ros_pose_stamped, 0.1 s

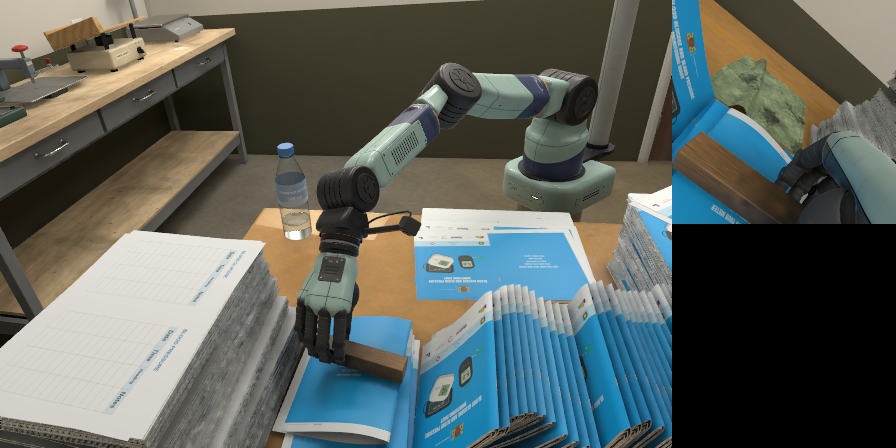R 840 263 56, 16 14 -98, 72 66 21, 25, tips 15 26 124, 21 66 126, 4 65 125, -13 64 122, -28 62 109. Camera 1079 721 592, -41 -74 -53, -85 53 -8
pose: {position: {x: 0.8404, y: 0.2627, z: 0.0563}, orientation: {x: 0.402, y: 0.910, z: 0.094, w: 0.044}}
gripper: {position: 0.0246}
thumb: {thumb_x: 0.0149, thumb_y: 0.0263, thumb_z: 0.1244}
index: {index_x: 0.0213, index_y: 0.0664, index_z: 0.1257}
middle: {middle_x: 0.0037, middle_y: 0.0654, middle_z: 0.1253}
ring: {ring_x: -0.0127, ring_y: 0.0644, ring_z: 0.1216}
little: {little_x: -0.0278, little_y: 0.0623, little_z: 0.1090}

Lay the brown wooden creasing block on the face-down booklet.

pose: {position: {x: 0.8404, y: 0.2627, z: 0.0394}, orientation: {x: 0.402, y: 0.910, z: 0.095, w: 0.043}}
gripper: {position: 0.0097}
thumb: {thumb_x: 0.0145, thumb_y: 0.0524, thumb_z: 0.1154}
index: {index_x: 0.0202, index_y: 0.0513, index_z: 0.1214}
middle: {middle_x: 0.0041, middle_y: 0.0586, middle_z: 0.1230}
ring: {ring_x: -0.0118, ring_y: 0.0603, ring_z: 0.1203}
little: {little_x: -0.0270, little_y: 0.0614, little_z: 0.1089}
